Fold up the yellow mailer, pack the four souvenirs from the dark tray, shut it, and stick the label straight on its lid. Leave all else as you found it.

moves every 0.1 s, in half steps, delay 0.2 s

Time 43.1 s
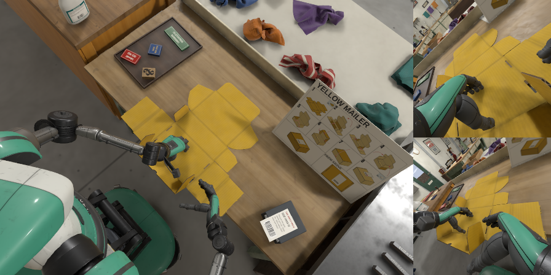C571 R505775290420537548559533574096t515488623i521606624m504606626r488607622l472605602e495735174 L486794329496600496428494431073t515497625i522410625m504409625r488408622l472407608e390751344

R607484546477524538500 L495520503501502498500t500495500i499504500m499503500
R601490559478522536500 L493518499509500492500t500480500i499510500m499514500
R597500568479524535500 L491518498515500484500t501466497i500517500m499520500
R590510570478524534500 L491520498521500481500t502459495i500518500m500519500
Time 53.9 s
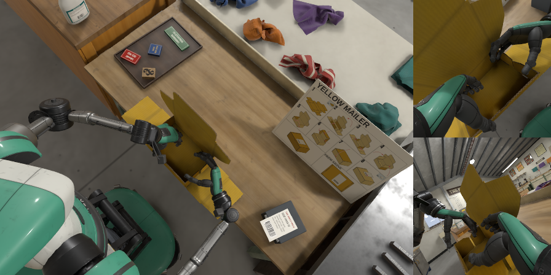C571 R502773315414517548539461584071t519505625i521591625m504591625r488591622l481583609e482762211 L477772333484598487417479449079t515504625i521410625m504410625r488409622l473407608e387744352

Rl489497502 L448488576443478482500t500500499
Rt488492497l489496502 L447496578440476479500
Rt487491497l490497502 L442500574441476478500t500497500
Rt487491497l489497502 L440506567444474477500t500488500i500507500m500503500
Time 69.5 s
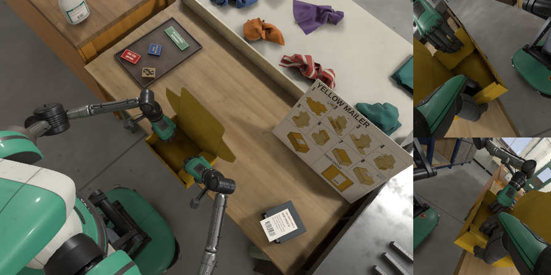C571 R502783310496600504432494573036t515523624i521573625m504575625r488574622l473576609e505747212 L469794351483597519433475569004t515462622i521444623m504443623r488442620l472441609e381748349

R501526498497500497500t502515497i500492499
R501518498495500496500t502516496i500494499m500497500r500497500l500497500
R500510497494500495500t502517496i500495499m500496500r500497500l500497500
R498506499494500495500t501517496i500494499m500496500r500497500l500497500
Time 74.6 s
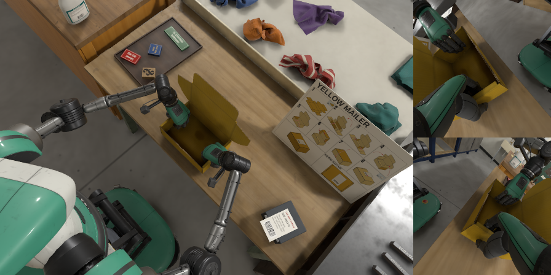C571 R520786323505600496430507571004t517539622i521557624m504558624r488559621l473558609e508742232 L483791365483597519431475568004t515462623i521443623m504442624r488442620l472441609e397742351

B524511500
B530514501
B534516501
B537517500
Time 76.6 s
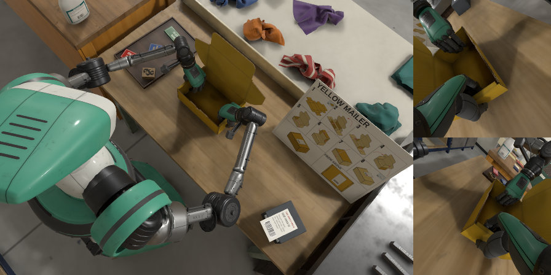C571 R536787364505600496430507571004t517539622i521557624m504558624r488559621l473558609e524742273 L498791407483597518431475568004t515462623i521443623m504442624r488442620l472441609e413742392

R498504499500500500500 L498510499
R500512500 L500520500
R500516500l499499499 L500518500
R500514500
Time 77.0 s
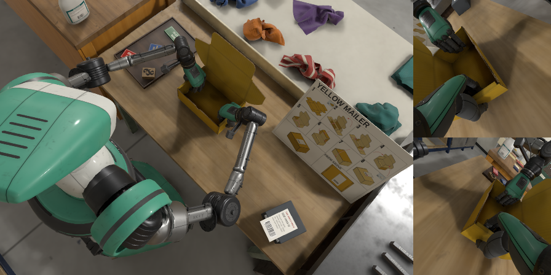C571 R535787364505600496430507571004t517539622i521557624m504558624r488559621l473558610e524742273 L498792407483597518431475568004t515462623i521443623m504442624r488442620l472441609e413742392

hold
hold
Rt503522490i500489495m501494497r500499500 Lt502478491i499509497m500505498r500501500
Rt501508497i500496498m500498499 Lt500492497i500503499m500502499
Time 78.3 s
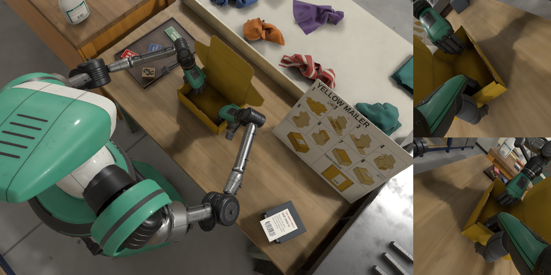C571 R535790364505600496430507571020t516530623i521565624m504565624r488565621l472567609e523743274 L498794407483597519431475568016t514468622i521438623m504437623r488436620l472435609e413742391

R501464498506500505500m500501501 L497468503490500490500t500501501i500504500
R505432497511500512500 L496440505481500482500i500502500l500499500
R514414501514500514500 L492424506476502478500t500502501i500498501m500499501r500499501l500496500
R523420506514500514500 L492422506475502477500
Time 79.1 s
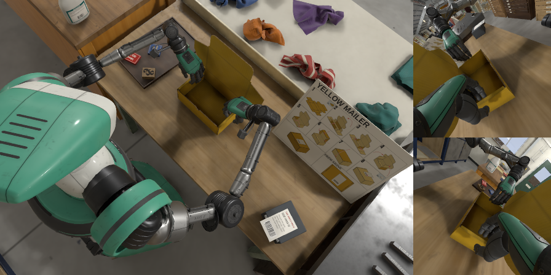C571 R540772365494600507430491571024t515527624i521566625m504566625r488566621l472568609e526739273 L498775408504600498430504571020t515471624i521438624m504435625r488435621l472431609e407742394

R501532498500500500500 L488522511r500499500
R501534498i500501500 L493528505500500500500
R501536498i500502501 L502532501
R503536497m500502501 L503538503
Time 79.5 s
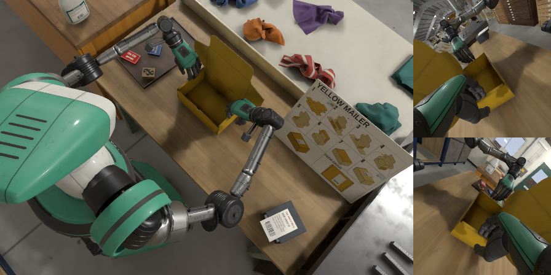C571 R542774364492599509430488570023t515527624i521565624m504565624r488566621l472568609e526739273 L495775410507599493430511570023t515473625i521434625m504434625r488434621l472431609e405742394

Ri501503503m500503502 L503540503
Ri501504503 Li500498501
Rm500503502 L499536504i500497501m500497501
Li501496502
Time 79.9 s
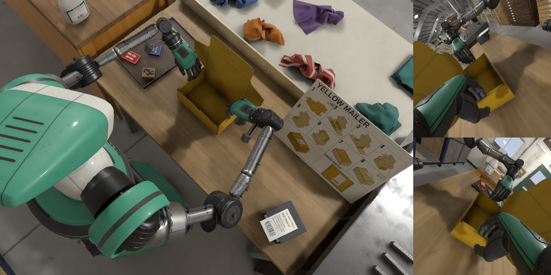C571 R542774364492599510430487570023t515527624i520565625m504565625r488566621l472568609e526739274 L495775410510599492430513571022t515473625i521436624m504436624r488433621l472431609e406742394

Rt500499500i501505501m500503501r500501500l500501500 Li501496502m500496502
R501512498t500498500i501506501m500505501r500502500l500502500 L499512504t500506500i501489502m500490502r500494500l500494500
R503476497i501507501 L499474504t500512500i500482502m500484502r500488500l500489500
R509452495496508505500i501505501m500504501 L482452519503492505500t500516499i500475500m500478500r500487501l501486500
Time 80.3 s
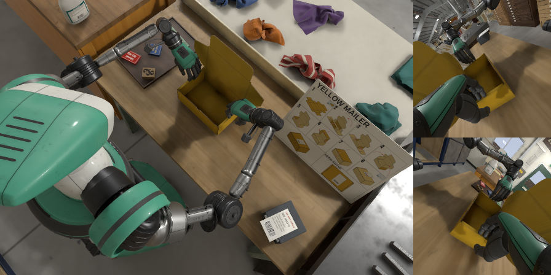C571 R542774364492599510430487570025t515527624i521566625m504566625r488567621l472569609e526739273 L495775410510599491430513570023t515473625i521435624m504434624r488433621l472431609e405742394

R520442485500524516500i500501500m500501500 L452442543505480504500t500517500i500481499m500480499r500485501l501484499
R523458472500538528500i500497499m500498499 L423466563503472505500t500515500m500488499r500485500l500487498
R529474467502546535500 L417490574503468505500i500497500m500496500
R535484467502550538500 L423516582503466505500l500496499
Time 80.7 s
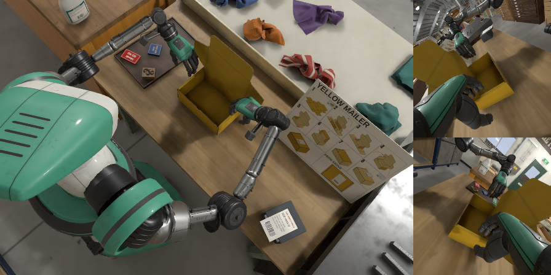C571 R545766362485598509439484578031t515525624i522571626m504571626r488568621l472570609e527738271 L489767417507600494424509564067t515491625i521409625m504410625r488416622l473412609e401741396

R539490468501552540500 L429532587502466507500
R538490469501552540500 L434542588502466507500i500501500
R536490472502552538500 L435544586505466507500
R535488477502550538500e487512453 L435544586505466507500
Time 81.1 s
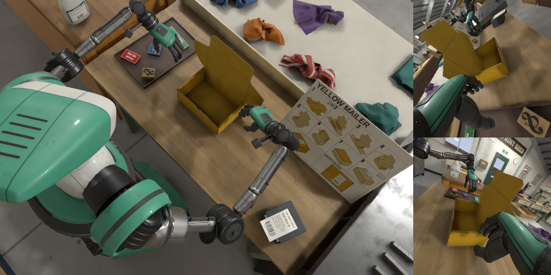C571 R551762356464591519476471593029t515525624i522569625m504569625r488568621l472570609e526741262 L473771433504600497410505544075t515498625i521408625m504408625r488408622l472406607e388740398

R534488487504550539500 L435546586503466505500
R535490495501550540500 L453534565502474504500
R535490505501552540500 L478518531
R535488513502552538500 L495504506
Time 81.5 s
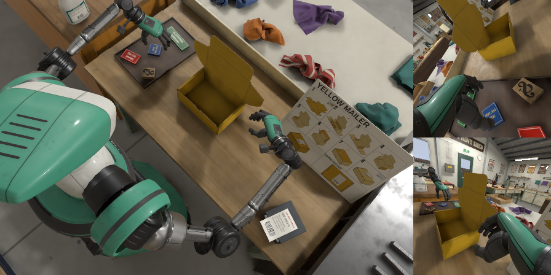C571 R558759352450578537519468593029t515525624i522569625m504569625r488568621l472570609e523744253 L460780451501600499402501522075t515498625i521408625m504408625r488408622l472406607e382739398

R535488521502552538500
R532488524502550538500
R532490524502552538500
R532488524504552539500
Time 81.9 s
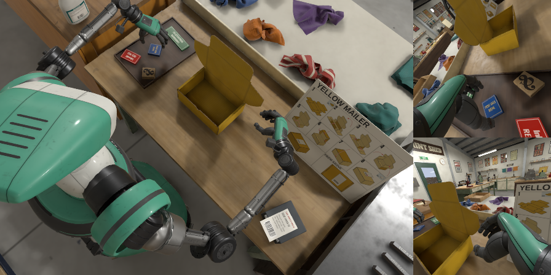C571 R565756356448564557558478578029t515525624i522569625m504569625r488568621l472570609e520747249 L458781453500600500402500519075t515498625i521408625m504408625r488408622l472406607e381738398

R531488525503552541500
R523490519502538530500
R511494509501520514500
hold
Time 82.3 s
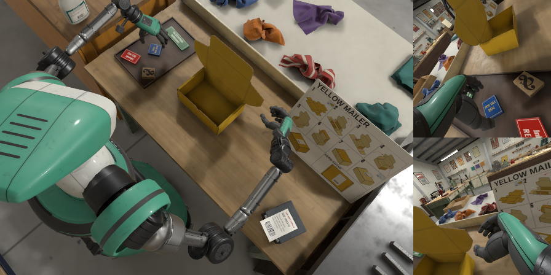C571 R572753362455549575585497552029t515525624i522569625m504569625r488568621l472570609e519748248 L458781453500600500402500519075t515498625i521408625m504408625r488408622l472406607e381738398

hold
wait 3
R497498497 L498498499
hold
hold
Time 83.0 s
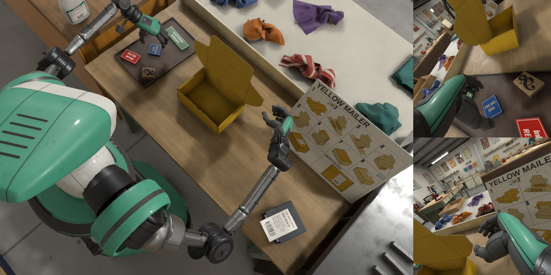C571 R573753362458547578588500548029t515525624i522569625m504569625r488568621l472570609e519748249 L458781453500600500402500519075t515498625i521408625m504408625r488408622l472406607e381738398

hold
L502532501
L500564503
L502574501500498500500
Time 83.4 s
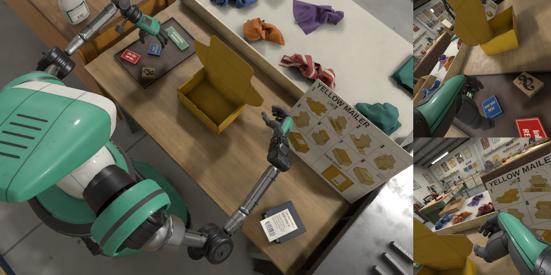C571 R572752362458547578588500548029t515525624i522569625m504569625r488568621l472570609e518748248 L458781453500600500402500519075t515498625i521408625m504408625r488408622l472406607e381738398

L500558503t500499500i500503500m500503500r500503500l500502501
L500534500t500497500i500505500m500505500r500505500l500504502
Li500505500m500505500l500504501
Lt500496500i500505500m500505500r500505500l500504501
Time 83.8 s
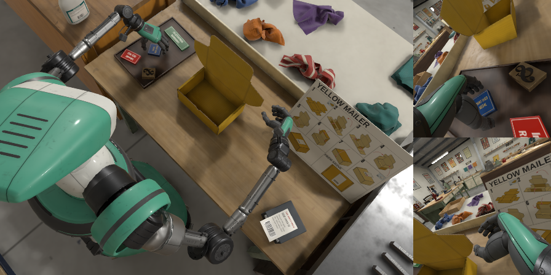C571 R572753362458547577588500548029t515525624i522569625m504569625r488568621l472570609e518748248 L459795453500600500402500519073t515498625i521410625m504410625r488409622l472407608e384741396

L500502500i500505500m500505500r500505500l500506500
Lt500496500i500505500m500505500r500505500l500506500
Lt500496500i500505500m500505500r500505500l500505500
Lt500496500i500505500m500505500r500505500l500505500
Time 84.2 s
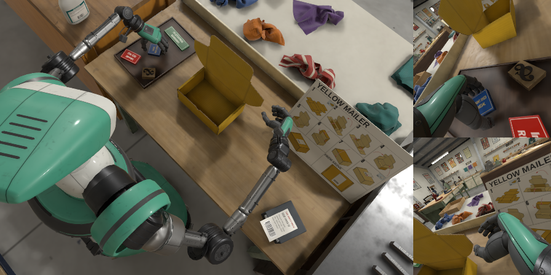C571 R572752362458547578588500548029t515525624i522569625m504569625r488568621l472570609e518748248 L458795453500600500402500519065t515496625i521417625m504415625r488416622l473415609e384742396

Lt500495500i500505500m500505500r500505500l500505500
Li500505500m500505500r500505500l500505500
Lt500495500i500505500m500505500r500505500l500505500
Lt500495500i500505500m500505500r500505500l500505500
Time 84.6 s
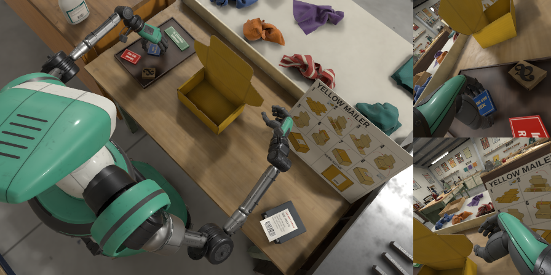C571 R572752362458547578588500548029t515525624i522569625m504569625r488568621l472570609e518748248 L459795453500600500402500519057t515493624i521421625m504421625r488422622l473421609e384742396

Lt500499500i500505500m500505500r500505500l500505500
Li500505500m500499500r500501500l500505500
Lt500498500i500501500m500501500r500501500l500502500
Lt500492500i500502500
Lt501487499i500504499m500503499r500502499
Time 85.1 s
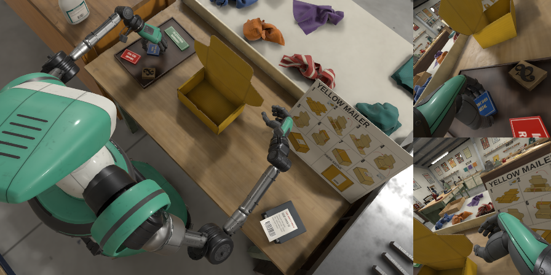C571 R572752362458547578588500548029t515525624i522569625m504569625r488568621l472570609e518748248 L459795453500600500402500519053t515493624i521425626m504425625r488426622l472429609e384742396

Lt501486499i500506499m500503499
Lm500504499
Lt500486499i499508499m500505499l500501500
hold
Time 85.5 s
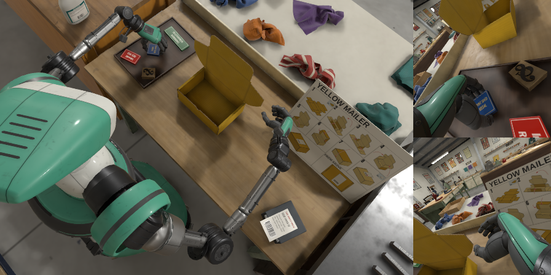C571 R572752362458547578588500548029t515525624i522569625m504569625r488568621l472570609e518748248 L459795453500600500402500518051t515491624i521425625m504426625r488426621l472429609e384742396

hold
L500468500
L504434495
L518414478503492500500
L532422454500484500500
L548436431500476500500e472502493
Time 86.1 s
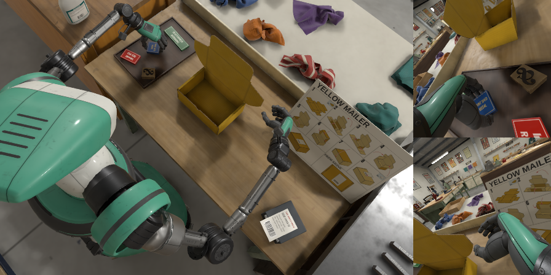C571 R572753362458547577588500548029t515525624i522569625m504569625r488568621l472570609e518748248 L459789453500600500402500518050t515491624i521426626m504426625r487427621l472430609e383741396

L560448417500470500500e482508490
L565458411499468502500t499486499
L568462411497466500500
L571468413498466499500
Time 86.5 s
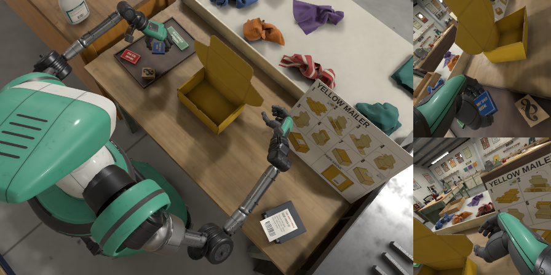C571 R572752362458547578588500548029t515525624i522569625m504569625r488568621l472570609e518748248 L468775441500600501400500503050t515491624i521426626m504426625r487427621l472430609e377741395

L575476411498468499500
L576484413498468499500
L579492415498468499500
L581498416498466499500
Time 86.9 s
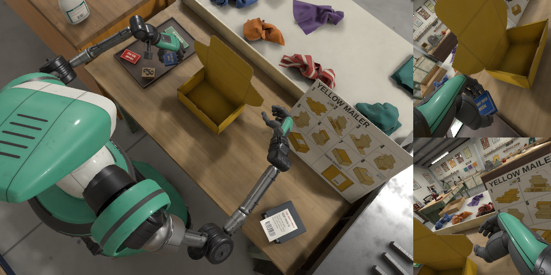C571 R572752362458547577588500548029t515525624i522569625m504569625r488568621l472570609e518748248 L482769423500600501402500480050t515491624i521426626m504426625r487427621l472430609e382745393

L584500416500466500500
L584502416500468500500
L582502415500468500500
L581502416500468500500
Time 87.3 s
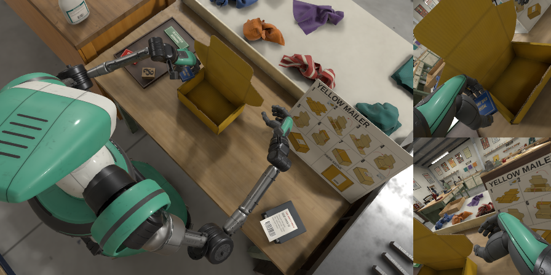C571 R572752362458547577588500548029t515525624i522569625m504569625r488568621l472570609e518748248 L499768405500600500409500458050t515491624i521426626m504426625r487427621l472430609e397750388

L581502416500468500500t498486499i501507499r500501500e594494460
L573518426499470502500e581486468
L560540438500476500500e562492465
L536570462500486500500e524506468
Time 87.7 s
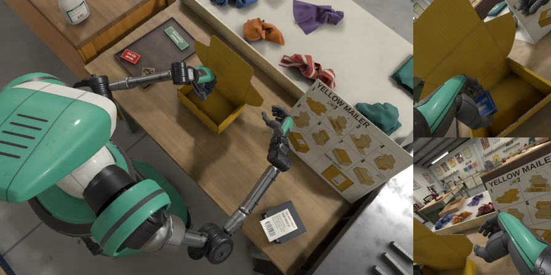C571 R572753362458547577588500548029t515525624i522569625m504569625r488568621l472570609e518748248 L516768388500600500421500438050t514491624i521426626m504426625r487426621l472430609e417751380

L513592484e493518477
L500594500e480520486
L496586502t501487499i499507499e482518488
L499564502e488512490
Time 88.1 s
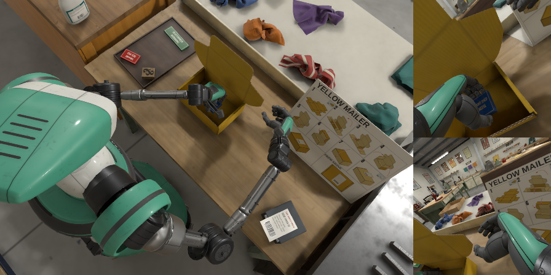C571 R572752362458547578588500548029t515525624i522569625m504569625r488568621l472570609e518748248 L524780379499600500429500430050t513491624i522426626m504426625r487426622l472430609e424752374

L499546502t501490499i500505499m500504499e491508492
L500524500t500497500i500502500m500501500r500501500e495504496
L497512500500498500500t499500500i501499500m500499500r500499500l500499500
Lt499500500i501498500m500498500r500498500l500498500
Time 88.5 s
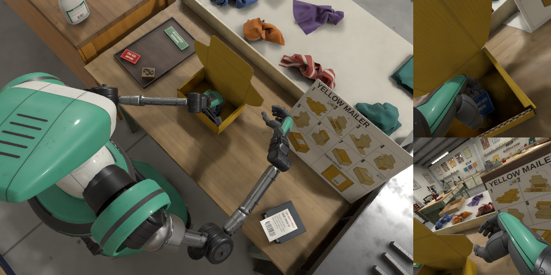C571 R572752362458547577588500548029t515525624i522569625m504569625r488568621l472570609e518748248 L524794380500600500429500430050t514491624i521426625m504426625r487426622l472430609e421754372

L497512500t500501500i501497500m500497500r500497500l500497500
Lt500501500i500496501m500496501r500497500l500497500
Lt500504500i500490501m500491501r500492500l500493500
L497510500t501504500i500486500m500487500r500491500l500488500
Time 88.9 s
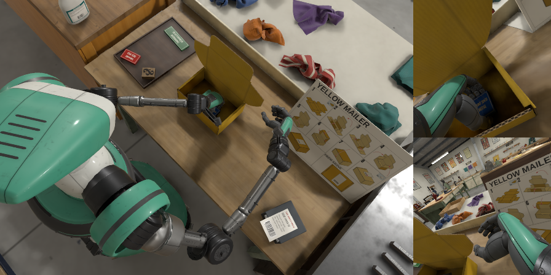C571 R572752362458547578588500548029t515525624i522569625m504569625r488568621l472570609e518748248 L524794380501600501429501429053t513493624i521426625m504425625r487424622l472428609e421754371

L499482502t501501500i500484500m500487500l500488500
L500442503t501497500i500485500m500490500
L503404503t501495500i500496500m500498500
L500394500t501499500m500499500r500496500l500497500
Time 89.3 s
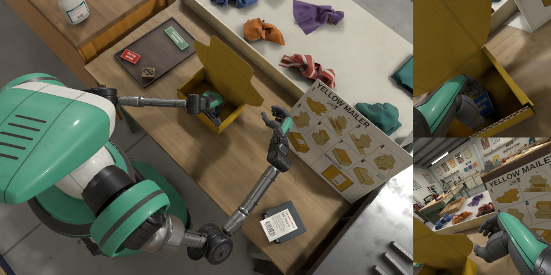C571 R572752362458547578588500548029t515525624i522569625m504569625r488568621l472570609e518748248 L524794379500600501429501429067t514497624i521415625m504414625r487415622l472416609e421755371

L478406508t500502500i500501500r500495500l500495499e505482525
L451426525500498500500e479486542
L426456543500494500500e447496547
L410480553500492500500
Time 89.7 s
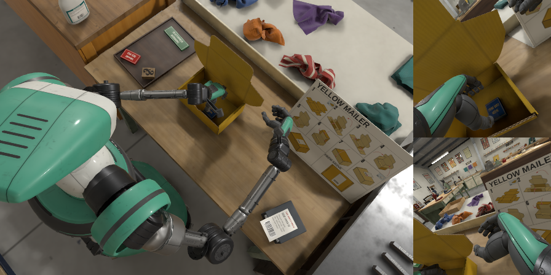C571 R572752362458547578588500548029t515525624i522569625m504569625r488568621l472570609e518748248 L523774380500600500429500429069t515494624i521410625m504411625r487411622l472410609e424751375

L399496557499492502500
L398500556500492503500
L398500556500492503500
L398500556502492501500
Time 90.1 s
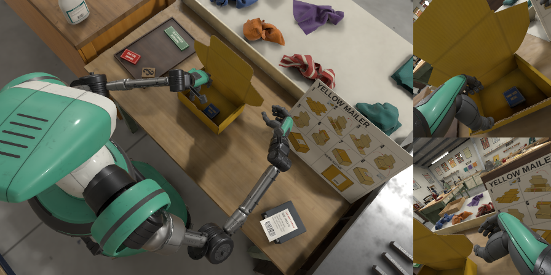C571 R572752362458547577588500548029t515525624i522569625m504569625r488568621l472570609e518748248 L506769390501600500433501426070t515496624i521410625m504410625r487410622l473411609e410752383

L398500556500492500500e397488522
L399500557500492500500e397480519
L402502560499492502500e399474513
L405506562500492503500
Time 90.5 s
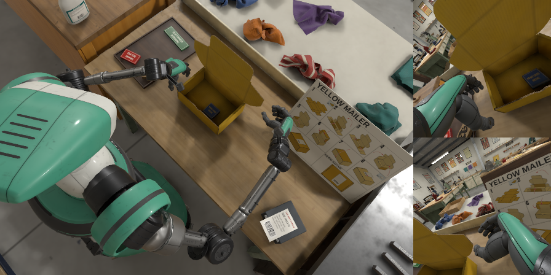C571 R572753362458547578588500548029t515525624i522569625m504569625r488568621l472570609e518748248 L485769401500600500437500422071t515496624i521410625m504410625r487410622l473411609e389752387

L409512568502492501500
L414518571502490501500
L418522575500490500500
L421526578500492500500
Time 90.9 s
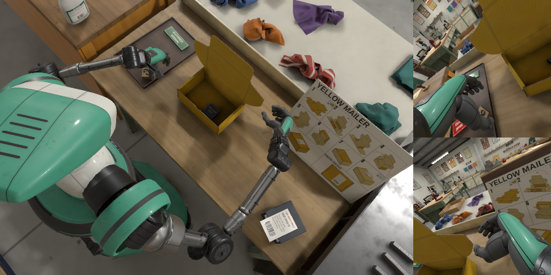C571 R572752362458547578588500548029t515525624i522569625m504569625r488568621l472570609e518748248 L466771414500600500442500419071t515496624i521410625m504410625r487410622l473411609e369745388

L423528579500492500500
L423528579502492501500e447458493
L423528579502492501500e454460493
L424526577500492500500
